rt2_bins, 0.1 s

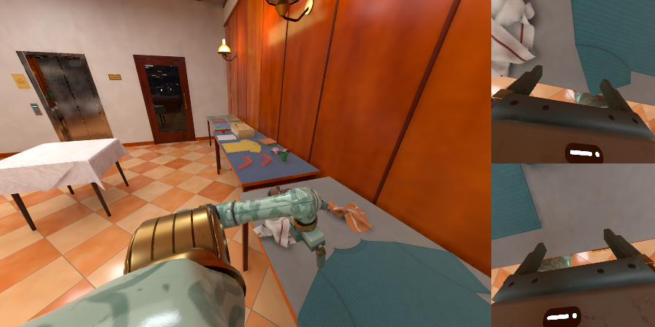R 407 -380 925, 27 0 -96, -1 -100 0, 110. L 407 382 921, 26 0 -97, 1 -100 0, 110. Base. Head 72 25. Camera 96 89 1404, 28 86 -42, 95 -31 0

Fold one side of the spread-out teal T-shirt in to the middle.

0 128 128 128 128 128 128 0 128 128 128 128 128 128 0 131 133 129 128 128
